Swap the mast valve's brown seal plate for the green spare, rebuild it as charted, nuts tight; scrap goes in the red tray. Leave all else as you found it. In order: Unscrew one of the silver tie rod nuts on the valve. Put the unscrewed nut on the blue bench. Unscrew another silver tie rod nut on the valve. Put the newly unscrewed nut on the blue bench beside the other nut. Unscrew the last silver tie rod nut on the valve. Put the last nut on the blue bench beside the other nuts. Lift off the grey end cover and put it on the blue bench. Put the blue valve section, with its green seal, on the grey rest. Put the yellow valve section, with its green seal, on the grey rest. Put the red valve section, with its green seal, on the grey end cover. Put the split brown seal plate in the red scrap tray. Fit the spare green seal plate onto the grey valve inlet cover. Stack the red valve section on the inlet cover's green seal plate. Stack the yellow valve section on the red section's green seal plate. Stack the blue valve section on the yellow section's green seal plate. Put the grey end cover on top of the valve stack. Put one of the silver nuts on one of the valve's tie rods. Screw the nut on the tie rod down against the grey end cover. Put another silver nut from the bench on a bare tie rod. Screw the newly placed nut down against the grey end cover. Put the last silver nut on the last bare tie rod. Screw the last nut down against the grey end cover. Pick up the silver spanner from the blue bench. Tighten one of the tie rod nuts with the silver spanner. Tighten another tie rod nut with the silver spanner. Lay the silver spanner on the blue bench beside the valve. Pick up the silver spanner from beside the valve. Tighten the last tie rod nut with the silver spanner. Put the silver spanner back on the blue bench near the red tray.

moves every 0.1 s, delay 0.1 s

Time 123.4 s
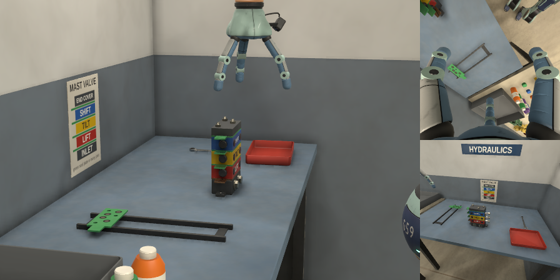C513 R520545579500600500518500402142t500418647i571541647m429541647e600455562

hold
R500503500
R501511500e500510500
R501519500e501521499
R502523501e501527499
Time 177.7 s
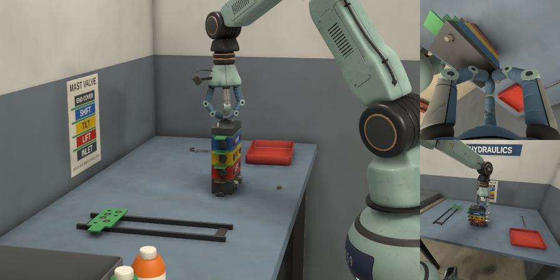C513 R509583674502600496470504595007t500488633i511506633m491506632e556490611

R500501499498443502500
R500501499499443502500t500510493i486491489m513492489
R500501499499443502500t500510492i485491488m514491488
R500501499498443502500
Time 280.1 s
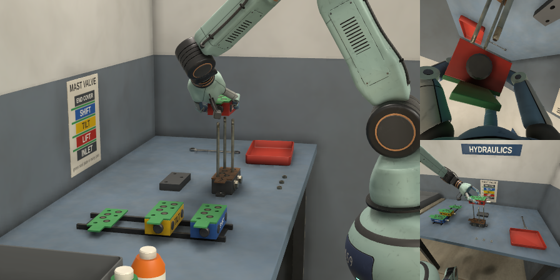C513 R498570665516554582403493523035t500439646i507505645m496505646e552487588

R462497509
R459499510
R459504509t500530497i478483481m514478484
R462511508
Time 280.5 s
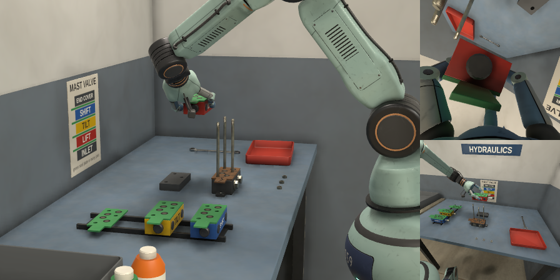C513 R481571669516554583403494523035t500440646i507505645m496505646e540496592

R470522507
R480532505
R490538502
R497541499
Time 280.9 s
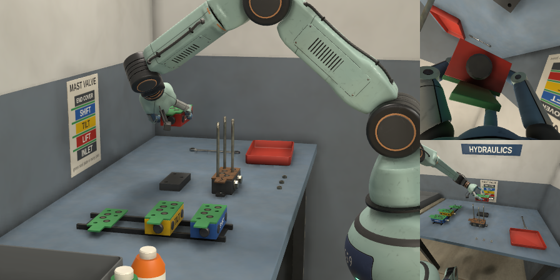C513 R469583672516554583403494523035t500439646i507505645m496505646e529508596

R501540498
R501541498
R501539499
R501537499
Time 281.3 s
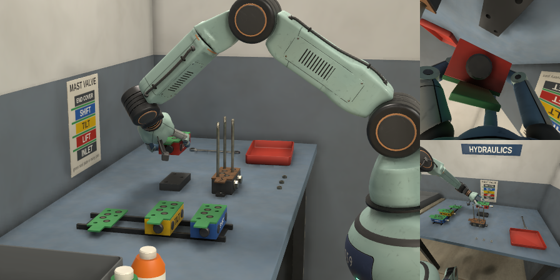C513 R468603672516553583403494523035t500439646i507505645m496505646e522517598

R501529498m513477485
R501522498
R501513499
R501510500t500523498i483487487m513485488
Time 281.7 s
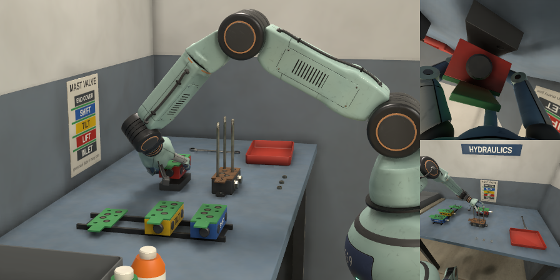C513 R468616672516553583403494522035t500439646i507505645m496505646e518524599

R501505499t500508500i494495496m504494497
Rt500499500i501501500m499500500
Rt500497500i503502500m497501500
Rt500496500i504502500m496502500
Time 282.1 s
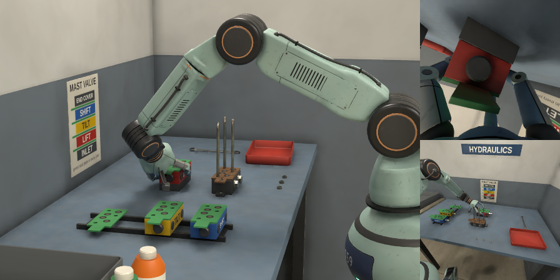C513 R469618672516553583403494522038t500437646i508506646m495506647e518525599

R500500500t500487500i522512501m473513499
Rt500481500i541523501m454524498
Ri538521502m460521501
Rt500495501i528515499m472515499
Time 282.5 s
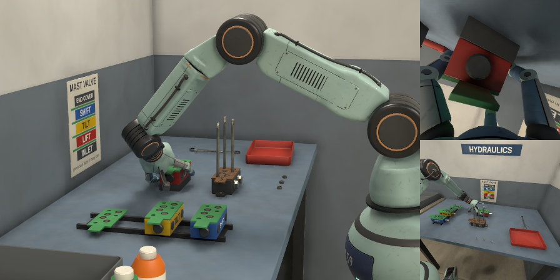C513 R469618672516553583403495522094t500420646i536521648m463522647e518525599

Ri519509498
Rt500505500i521509497m494503499
Rt500507500i523509497
Rt500510500i525510497
